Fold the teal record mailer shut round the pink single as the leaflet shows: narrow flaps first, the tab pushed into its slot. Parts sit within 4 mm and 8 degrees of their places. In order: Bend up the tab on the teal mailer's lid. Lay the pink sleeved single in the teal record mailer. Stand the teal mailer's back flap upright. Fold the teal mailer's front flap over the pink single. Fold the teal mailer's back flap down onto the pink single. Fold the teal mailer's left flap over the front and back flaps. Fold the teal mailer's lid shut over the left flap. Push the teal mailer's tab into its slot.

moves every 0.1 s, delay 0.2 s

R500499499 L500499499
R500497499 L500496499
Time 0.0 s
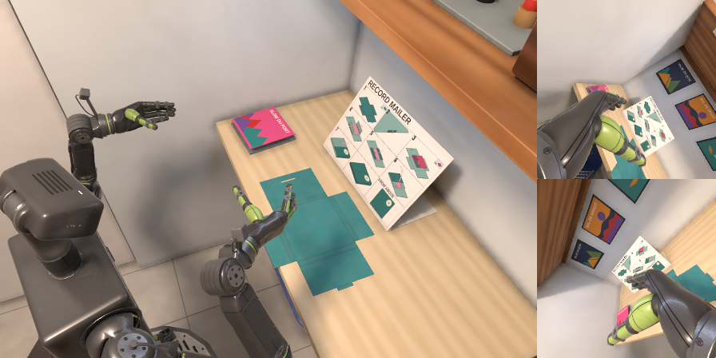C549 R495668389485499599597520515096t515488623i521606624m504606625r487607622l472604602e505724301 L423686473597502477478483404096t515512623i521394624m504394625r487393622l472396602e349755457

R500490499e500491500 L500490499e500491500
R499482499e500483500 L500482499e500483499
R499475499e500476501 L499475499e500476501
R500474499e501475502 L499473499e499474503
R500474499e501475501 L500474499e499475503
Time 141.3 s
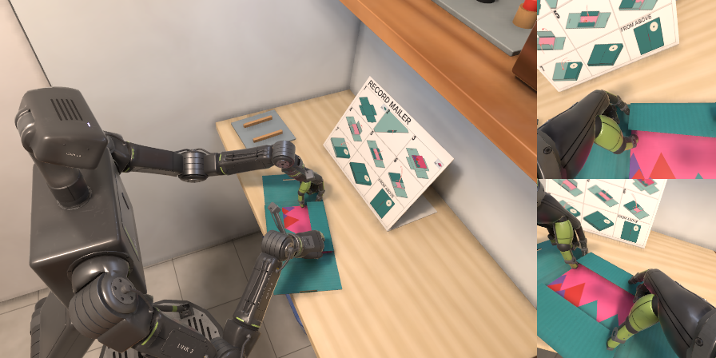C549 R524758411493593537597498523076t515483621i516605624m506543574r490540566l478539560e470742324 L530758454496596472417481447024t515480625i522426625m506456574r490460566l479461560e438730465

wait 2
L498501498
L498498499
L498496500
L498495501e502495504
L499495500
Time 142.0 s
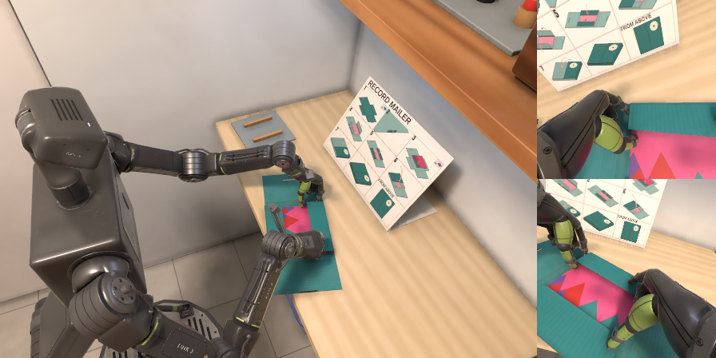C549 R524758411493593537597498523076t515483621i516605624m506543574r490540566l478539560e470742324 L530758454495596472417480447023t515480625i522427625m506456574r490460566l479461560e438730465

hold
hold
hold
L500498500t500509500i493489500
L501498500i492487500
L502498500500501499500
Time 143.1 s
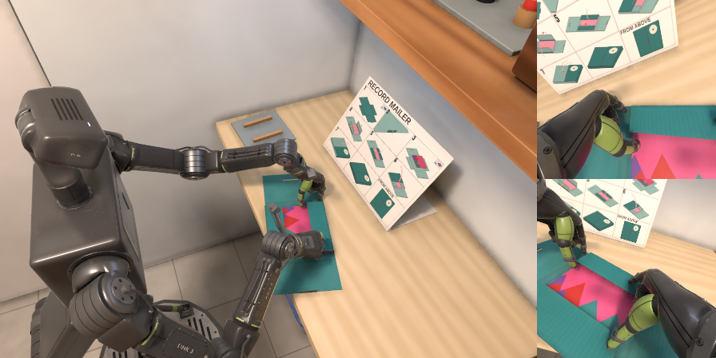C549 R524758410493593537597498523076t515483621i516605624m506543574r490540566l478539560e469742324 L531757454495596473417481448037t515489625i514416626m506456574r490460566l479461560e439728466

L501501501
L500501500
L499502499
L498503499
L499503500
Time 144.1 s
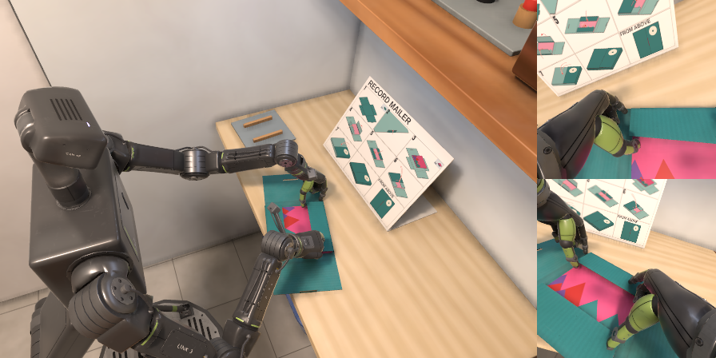C549 R524758410493593537597498523076t515483621i516605624m506543574r490540566l478539560e470742324 L533758455497596473416483448036t515489625i515419625m506456574r490460566l479461560e440728465

L497507499
Li500497500
hold
L497507499500500501500i500496501
hold
L497507499500500501500
Li500495500
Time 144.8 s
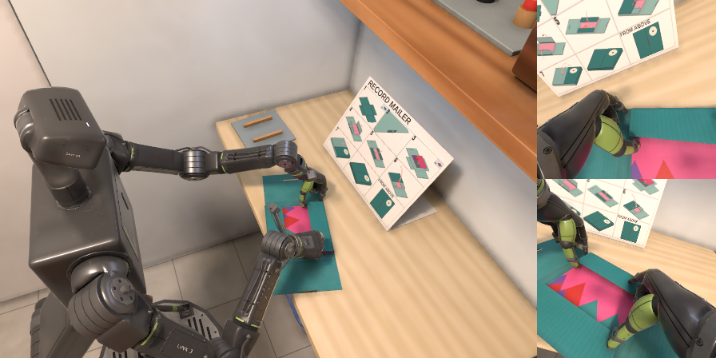C549 R524758410493593537597498523076t515483621i516605624m506543574r490540566l478539560e470742324 L533758455498597474416485448036t515489625i515419625m506456574r490460566l479461560e439728465

hold
hold
Lt502485500
hold
hold
Lt501486499
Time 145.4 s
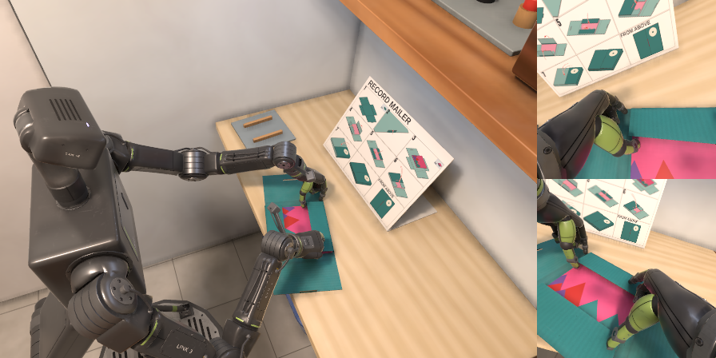C549 R524758410493593537597498523076t515483621i516605624m506543574r490540566l478539560e470742324 L533758455499597475416486448033t516487625i515419625m506456574r490460566l479461560e439729466

Lt502481497
Lt503477495
Lt503478495
Lt503482495
Lt502487496
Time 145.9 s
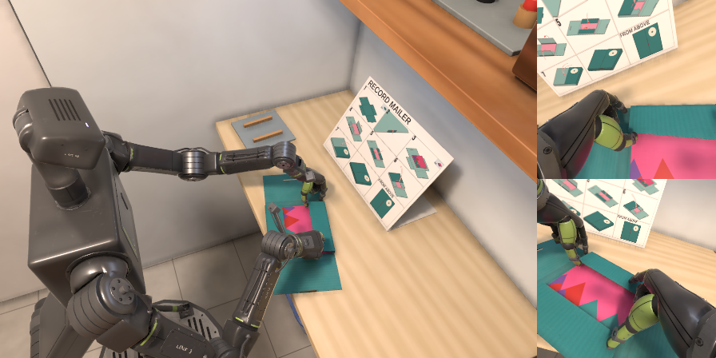C549 R524757410493593537597498523077t515483621i516607623m506543574r490540566l478539560e470742324 L533758454499597475416486448022t516474625i515416625m506456574r490460566l479461560e439729465

hold
hold
hold
Lt500496501
hold
hold
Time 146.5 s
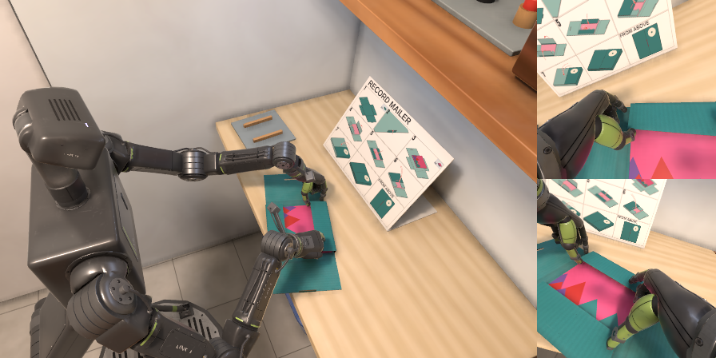C549 R524757410493593537597498523077t515483621i516607623m506543574r490540566l478539560e470742324 L533758454499597475416486448018t516469624i515415625m506456574r490460566l479461560e439729465

Lt501493499
Lt502493499
Lt501493500
hold
hold
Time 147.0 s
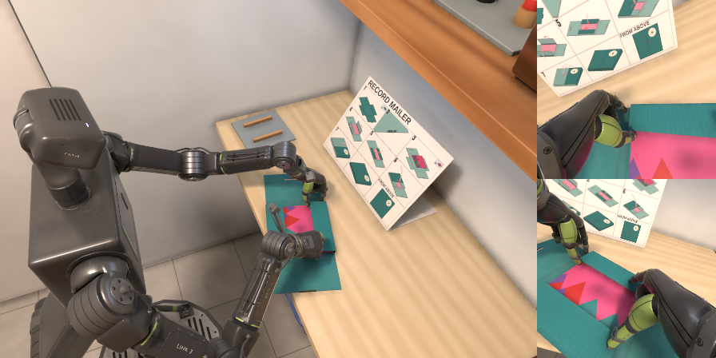C549 R524758410493593537597498523077t515483621i516606623m506543574r490540566l478539560e470742324 L533758454499597475416486448020t515471626i515416625m506456574r490460566l479461560e439729466

hold
hold
L498507501499502503500
L498506502498503504500
L498506501498502503500
hold
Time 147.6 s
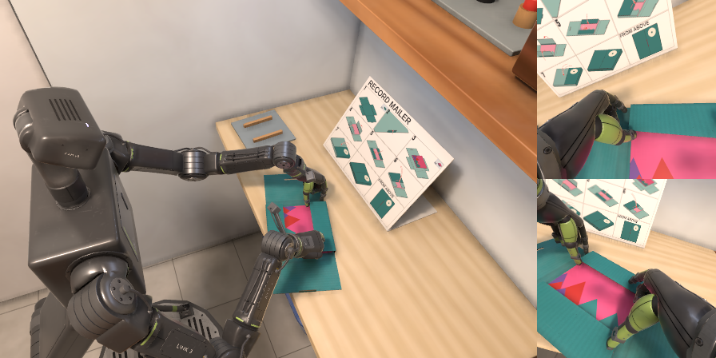C549 R524758410493593537597498523077t515483621i516606623m506543574r490540566l478539560e470742324 L533758455499597475415486449020t514471627i515416625m506456574r490460566l479461560e439728466

hold
Lt503476492
hold
L498507501t504478493
Lt504485495i499503500
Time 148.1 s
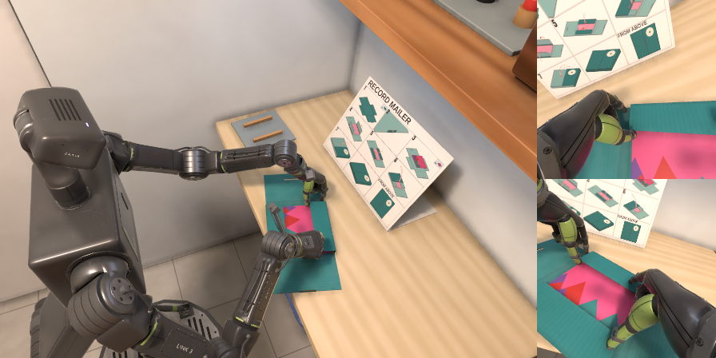C549 R524758410493593537597498523077t515483621i516606623m506543574r490540566l478539560e470742324 L533758455497596474414484451018t514470627i515415625m506456574r490460566l479461560e439728466

Lt504492497
Lt504495498i499502500
hold
hold
hold
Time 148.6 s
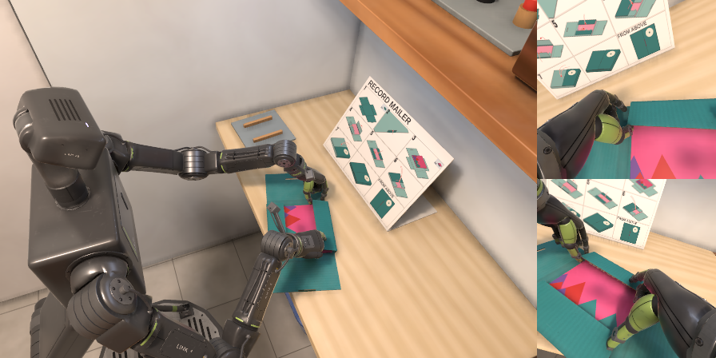C549 R524757410494593537597497523078t515483621i517609622m506543574r490540566l478539560e470742324 L533758455498596474414485451009t515459623i516413625m506456574r490460566l479461560e439728466

Lt498517500i499500500
Lt498522500i499500500
Lt498524500i500499500
Lt499521498i500499500
Lt499511499
Lt499501500
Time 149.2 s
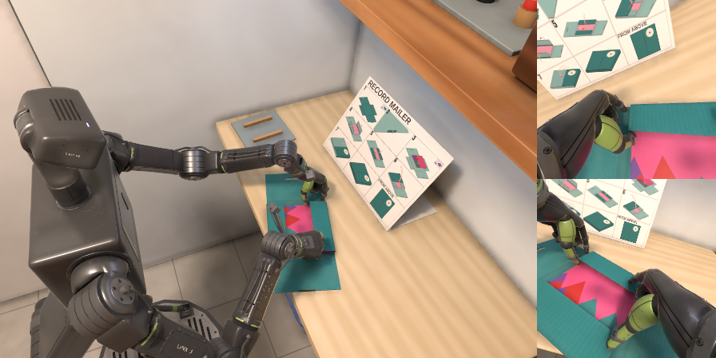C549 R524758410493593537597498523076t515483621i517605624m506543574r490540566l478539560e470742324 L533758455498596474414485451028t513479624i516415625m506456574r490460566l479461560e439728466

Lt500495501
hold
Lt500497500
hold
hold
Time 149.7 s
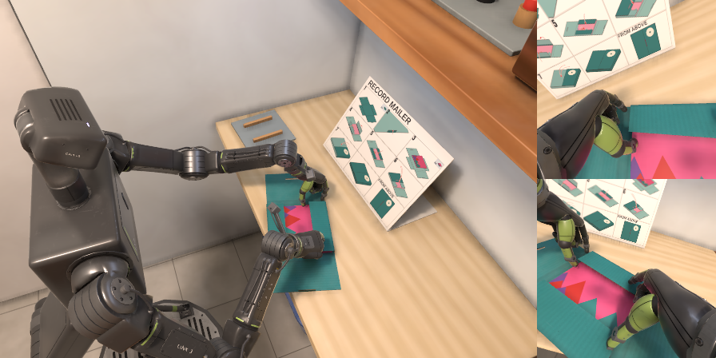C549 R524758410493593537597498523076t515483621i517605624m506543574r490540566l478539560e470742324 L533758455498596474414485451034t513485623i516414625m506456574r490460566l479461560e439728466

R500500502
R500500503
R499500504
R499500504
R500500505
R500500505
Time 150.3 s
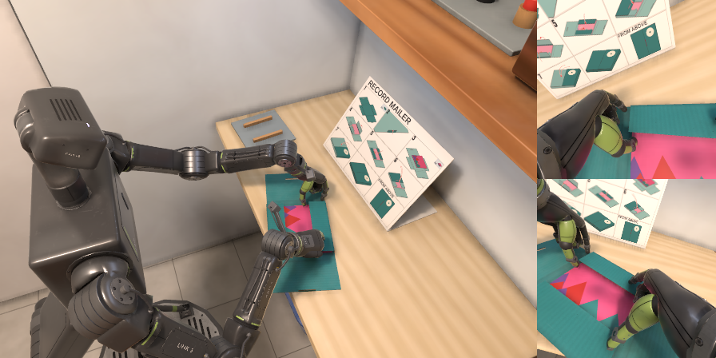C549 R524758412493593537597498523076t515483621i516605624m506543574r490540566l478539560e470742325 L533758455498596474414484451033t512484623i516414625m506456574r490460566l479461560e439728466

R499499504
R499499504
hold
hold
hold
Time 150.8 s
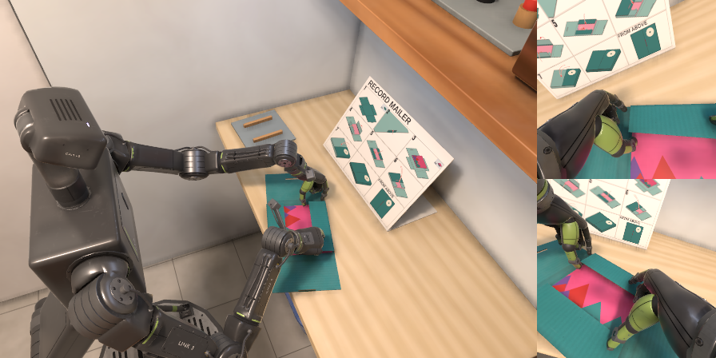C549 R524758414493593537597498523077t515483621i516606623m506543574r490540566l478539560e470742327 L533758455498596474414484451033t512484623i516414625m506456574r490460566l479461560e439728466

L497503500
L497501500
L497498500
L497496500
L498496500
Lt500501500
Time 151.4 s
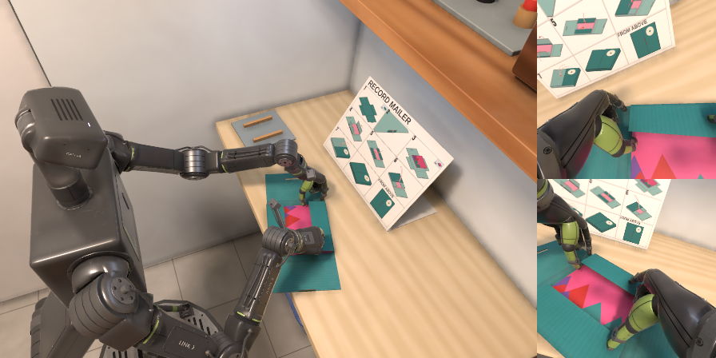C549 R524758414493593537597498523077t515483621i516605624m506543574r490540566l478539560e470742327 L532758455496596473414483451034t512484623i516413625m506456574r490460566l479461560e439728466

Lt500502501
hold
L499499500500501500500t503501501i499507501
L501499500500504500500
L502498501500507500500i500503500
L503498500500509500500t501492499i501507499m500500499r500500499l500500499
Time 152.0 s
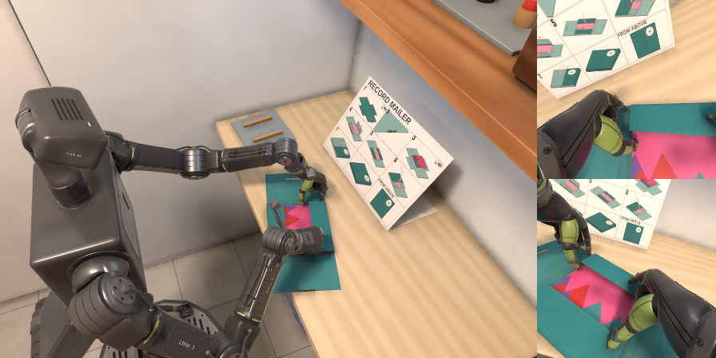C549 R524758414493593537597498523077t515483621i516605624m506543574r490540566l478539560e470742327 L532757455495596473414482452034t514486624i515417625m506456574r490460566l479461560e439727466

L503498501500509500500t500501500i500501500m501500500r501500500l501500500
L502499500500509499500t500494500i500508500m500500499r500500499l500500499
L502499500500509499500t500504500i500498500m500500501r500500501l501500500
L501501500i500498500
L500502500500502500500t500504500l500500501
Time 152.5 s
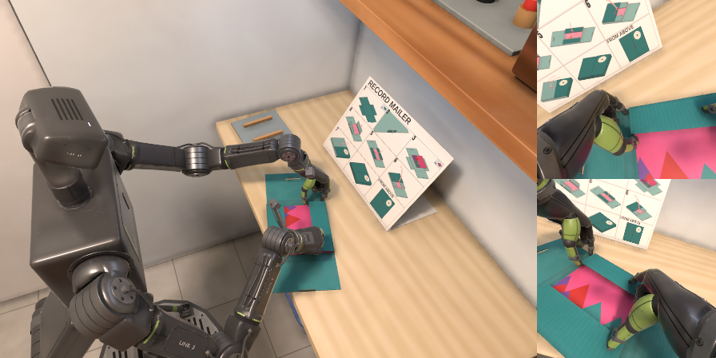C549 R524758414493593537597498523077t515483621i516605624m506543574r490540566l478539560e470742327 L534757455491596474407482467026t515482624i515424625m506456574r490460565l479461559e441725467

L499504499
L499504499
L498505499
L498506499
hold
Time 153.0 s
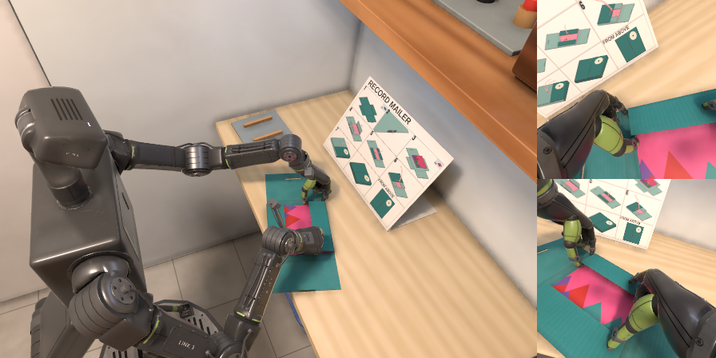C549 R524757414493593537597498523077t515483621i516606623m506543574r490540566l478539560e470742327 L535758455491596475406483470031t515486624i515422625m506456575r490460566l478461560e441725467

L498506499
L497506499
L497506499i500497501
Lt501491500
Lt502479500
R500500500
Lt503477499
Lt503472495
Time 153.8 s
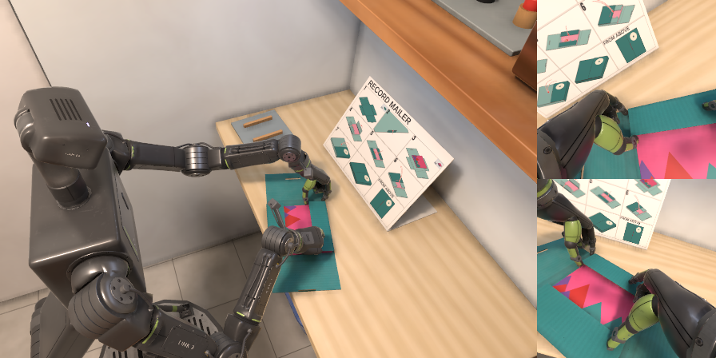C549 R524757414493593537597498523077t515483621i516606623m506543574r490540566l478539560e470742327 L535758455492596475406484470025t515480625i515422625m506456575r490460566l478461560e441725467

Lt504467491
Lt503474490
Lt501486493
Lt498505499
hold
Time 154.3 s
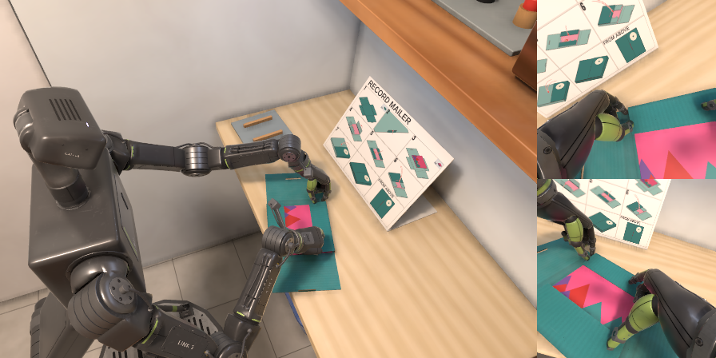C549 R524758414493593537597498523076t515483621i516605624m506543574r490540566l478539560e470742327 L535758455491596475406484470000t519447620i515422626m506456575r490460566l478461560e441725467

hold
hold
hold
Lt496519507
Lt496523506i500500501
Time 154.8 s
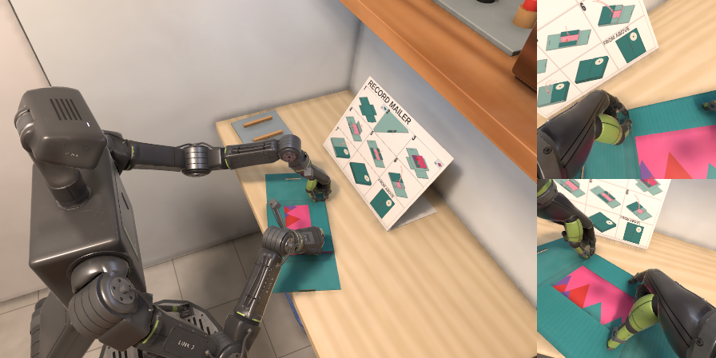C549 R524758414493593537597498523077t515483621i516605624m506543574r490540566l478539560e470742327 L535758455492596475406484470000t517451618i515423625m506456575r490460566l478461560e441725467

Lt496527503i500501500
Lt498524500i500500499
Lt500518498i500499500
Lt501513498
Lt500506499i500500501
